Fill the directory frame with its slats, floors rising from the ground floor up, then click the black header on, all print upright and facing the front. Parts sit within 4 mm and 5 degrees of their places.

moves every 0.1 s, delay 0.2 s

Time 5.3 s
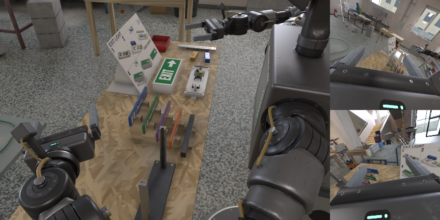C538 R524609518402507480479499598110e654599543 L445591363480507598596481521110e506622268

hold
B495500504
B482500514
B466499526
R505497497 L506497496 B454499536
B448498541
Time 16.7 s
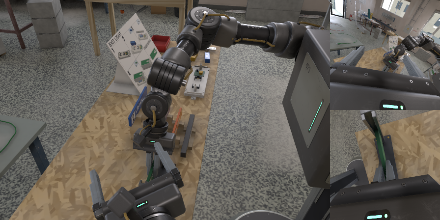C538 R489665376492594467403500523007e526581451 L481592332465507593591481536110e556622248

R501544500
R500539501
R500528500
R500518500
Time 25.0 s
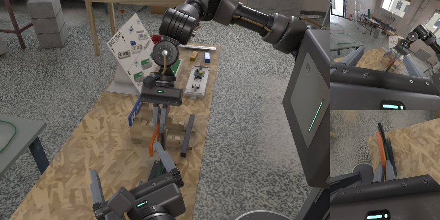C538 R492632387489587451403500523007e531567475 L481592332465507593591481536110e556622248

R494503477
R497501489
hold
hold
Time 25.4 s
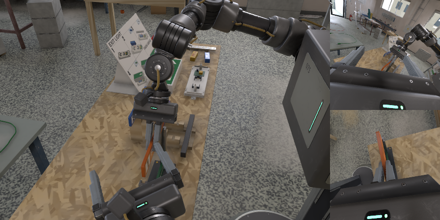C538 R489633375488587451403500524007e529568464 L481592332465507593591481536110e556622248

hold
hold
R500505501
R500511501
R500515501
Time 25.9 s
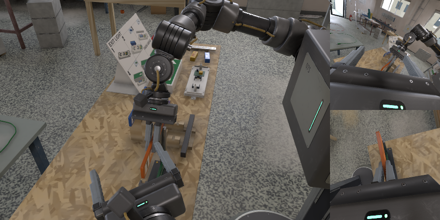C538 R489633376488587451403500524007e529568464 L481592332465507593591481536110e556622248

R500516501
R501522500
R501529500
R501539500
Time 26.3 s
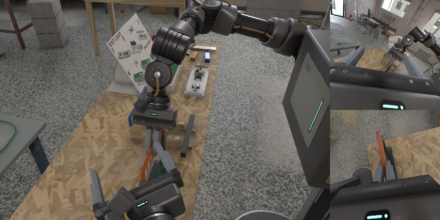C538 R489639376488586451403500524007e528573464 L481592332465507593591481536110e556622248

R500544501
R500547501
R500546501
R500542501500501500500e498524496
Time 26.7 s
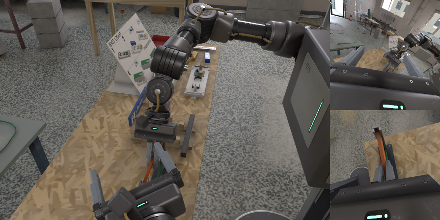C538 R489654376488587451403500523007e526583464 L481592332465507593591481536110e556622248

R500536500e498521498
R500527500
R500516500
R501508501
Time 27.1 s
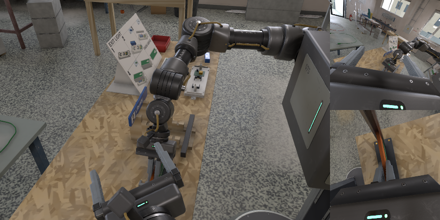C538 R489670376488587451403500524007e525592463 L481592332465507593591481536110e556621248

hold
R500501501
hold
hold
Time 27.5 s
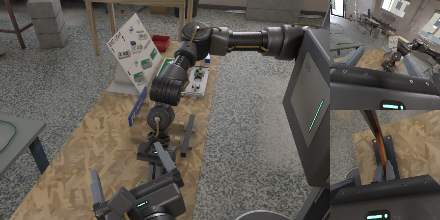C538 R489673376488586451403500524007e525594463 L481592332465507593591481536110e556622248

hold
R500501501500500500518
hold
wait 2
R500500500
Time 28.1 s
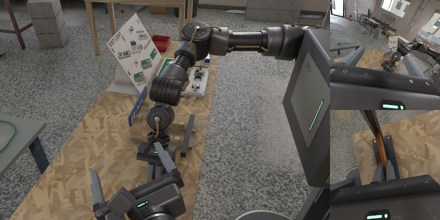C538 R489673376488587451403500524023e525594463 L481592332465507593591481536110e556622248

hold
R501495500
R501487500
R500474500
R500461500
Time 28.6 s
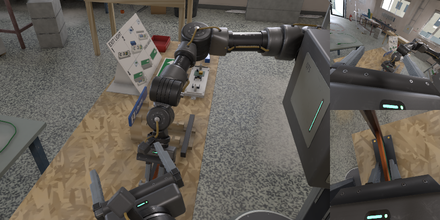C538 R489671376488586451403500524025e525593463 L481592332465507593591481536110e556622248

R499451501
R499447504
R497450513
R493459528499500500500
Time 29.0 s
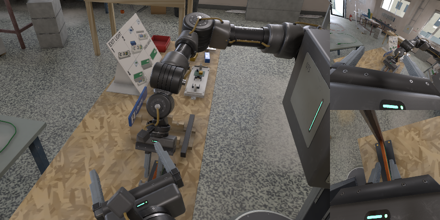C538 R489657376487586451403500524025e526581465 L481592332465507593591481536110e556622248

R490471543498500500500
R488482551497499500500
R487489555497499500500
R486493555497500500500
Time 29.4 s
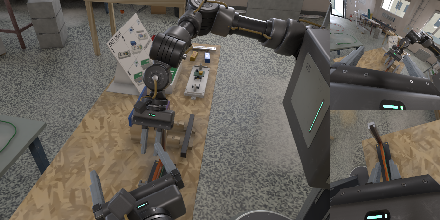C538 R486642388487586450403500524025e529574477 L481592332465507593591481536110e556622248

R487496554497500501500
R487498554
R487499555498500500500
R486499555498500500500
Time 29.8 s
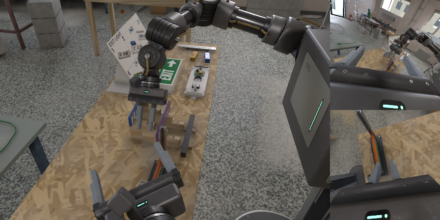C538 R481640409487583446403500524025e535575494 L481592332465507593591481536110e556622248

R487501555497500500500
R487502555497500501500
R487503553
R488505550499500501500
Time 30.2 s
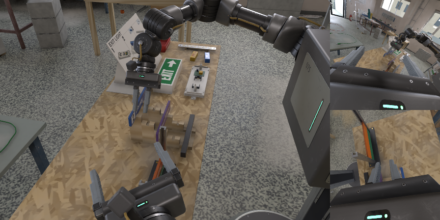C538 R476640434486581443403500524025e540576506 L481592332465507593591481536110e556622248

R490506541499500500500
R493507530
R496505517
R498503507
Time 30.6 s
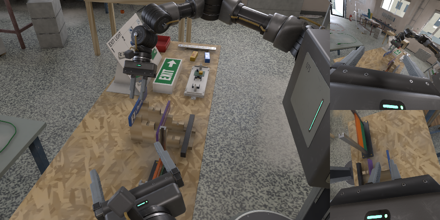C538 R472641449486580442403500524025e543577511 L481592333465507593591481536110e556622248

hold
R500499500
hold
hold
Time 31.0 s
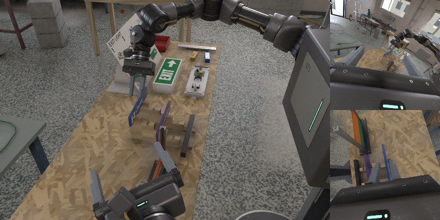C538 R472642452486580442403500524025e543577511 L481592332465507593591481536110e556622248

hold
R500508500
R500517499
R500528500
R500531500
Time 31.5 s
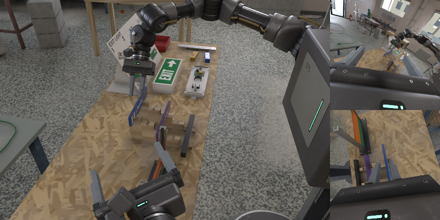C538 R472644452486580442403500524025e543579511 L481591332465507593591481536110e556622248

R500529501
R500521500
R501511500
hold
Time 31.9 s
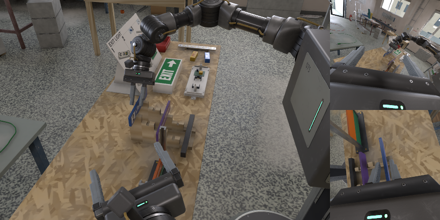C538 R472656452486580442403501524025e542585511 L481592333465507593591481536110e556622248

hold
R500500500500500500475
hold
hold
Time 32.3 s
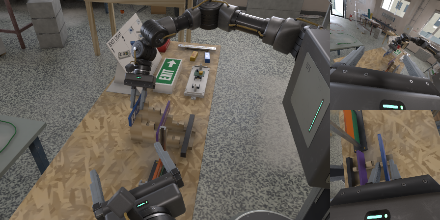C538 R472657452486580442403500524025e542586511 L481592332465507593591481536110e556622248

hold
hold
hold
R501492499
R501482496
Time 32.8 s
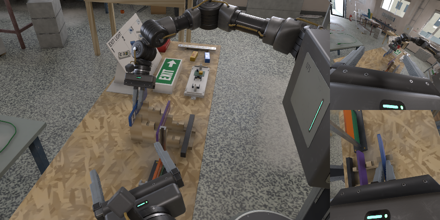C538 R472657452486580442403500524007e542586511 L481592332465507593591481536110e556622248

R504470485
R507465471
R510465459e498479491
R512469452
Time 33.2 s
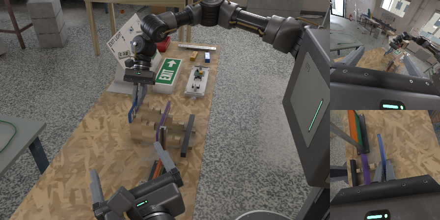C538 R473648447486580442403500524007e542581510 L481592333465507593591481536110e556622248

R513476447
R514482445
R514485444
R514487443
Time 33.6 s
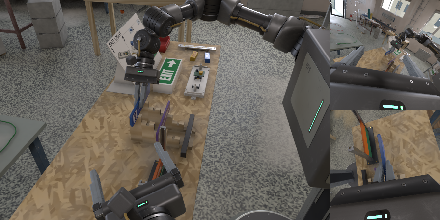C538 R477638427486580442403500524007e539575504 L481592332465507593591481536110e556622248

R514489443
R514490442
R514492443
R514494443
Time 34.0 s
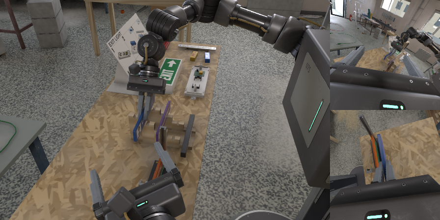C538 R483633401486580442403500524007e534573492 L481592332465507593591481536110e556622248

R514497446
R513498450
R510500461
R507500473
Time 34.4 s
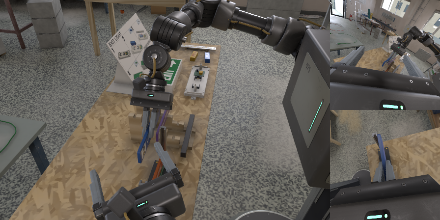C538 R488632380486580442403500523007e530572477 L481592332465507593591481536110e556622248

R503501488
R501500496
R500500501
hold
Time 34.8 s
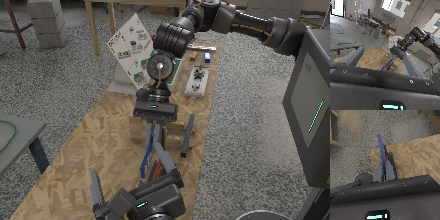C538 R489632375486580442403500524007e528572471 L481592332465507593591481536110e556622248

hold
hold
R500505500
R500510501
R500514501
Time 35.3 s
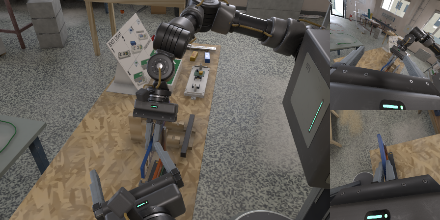C538 R489632375486580442403500524007e528573471 L481592332465507593591481536110e556622248

R500514501
R501520500e498509500
R501527500
R500535500
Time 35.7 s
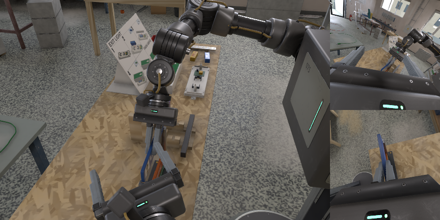C538 R489639376486580442403500524007e527576471 L481592332465507593591481536110e556622248

R500541501
R500541501
R500535501
R500524500
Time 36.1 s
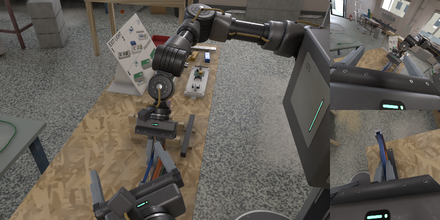C538 R489652376486580442403501524007e526586471 L481592332465507593591481536110e556622248

R500515500
R500507500
hold
hold
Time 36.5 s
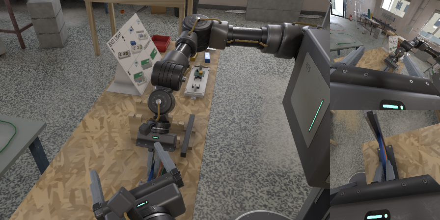C538 R489661376486580442403500524007e526591471 L481592332465507593591481536110e556622248

R501501500500500500518
hold
hold
R500500500
hold
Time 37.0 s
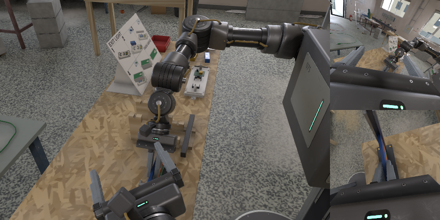C538 R489661376486580442403500524025e526591471 L481592332465507593591481536110e556622248

hold
R500495500
R500486500
R500472500
R501458501
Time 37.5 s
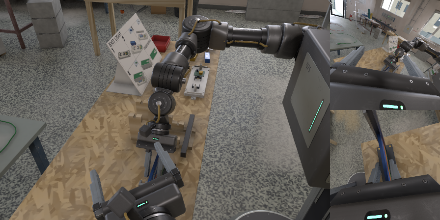C538 R489659375486580442403500524025e526590471 L481592332465507593591481536110e556622248

R501452510
R503456527
R504467543499500500500
R504476554498500501500
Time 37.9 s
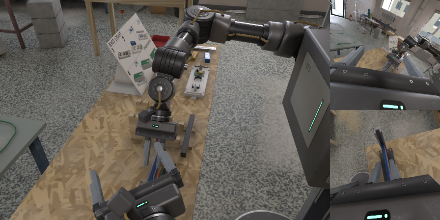C538 R489645378486580442403500524025e528579475 L481592332465507593591481536110e556622248

R505483557
R505487559498500500500
R506493558
R505500558498500500500e526501548
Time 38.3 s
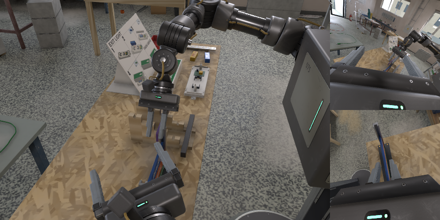C538 R491635398485579440403499524025e535575496 L481592333465507593591481536110e556622248

R505507558
R505515557
R505522554
R504529551499500500500
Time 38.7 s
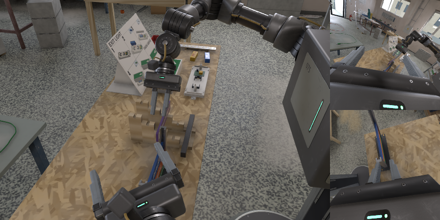C538 R494636421484577438403500524025e546577514 L481592332465507593591481536110e556622248

R504534546
R504537542
R503532533
R502525524
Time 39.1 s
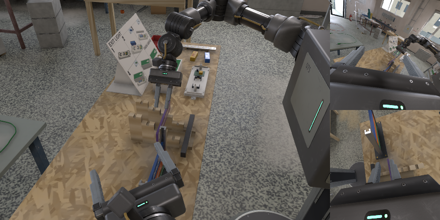C538 R496649442484576437403500524025e555586526 L481592333465507593591481536110e556622248

R502515513
R501507506
hold
hold
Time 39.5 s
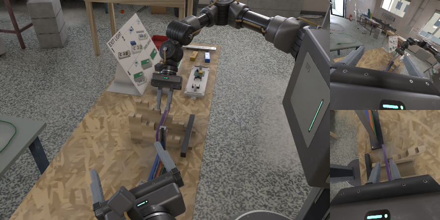C538 R497656449484576438403500524025e558589529 L481592332465507593591481536110e556622248

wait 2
R500508499
R499517499
R499527500
R499530501
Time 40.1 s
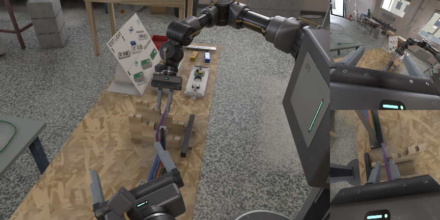C538 R497659449484577438403500524025e557591528 L481591332465507593591481536110e556622248

R501528501
R500520500
R500511500500500500500
hold
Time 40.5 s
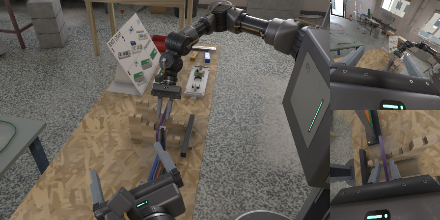C538 R496669449484577438403500524025e556597528 L481592333465507593591481536110e556622248

hold
R500500500500500500475
hold
hold
hold
